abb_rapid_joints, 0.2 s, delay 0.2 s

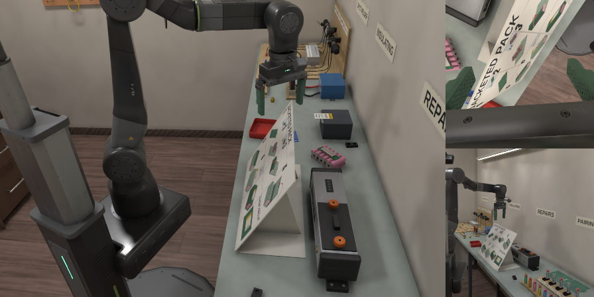R joints 47 18 76 0 86 78, 313 -368 345, 0 1 -100, -82 57 0, 110. Torso joints 443. Base. Camera -488 -692 787, 70 45 -56, 51 -86 -6
MoveAbsJ [47.3,18.2,76.4,0.4,85.5,77.5], vmax, fine, tool0;
g_MoveTo 110.0;
Set_torso [443.2];
Set_base [0.0,0.0,0.0];

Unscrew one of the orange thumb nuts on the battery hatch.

MoveAbsJ [57.7,26.3,65.8,-0.1,87.9,109.7], vmax, fine, tool0;
Set_base [0.1,0.0,0.0];
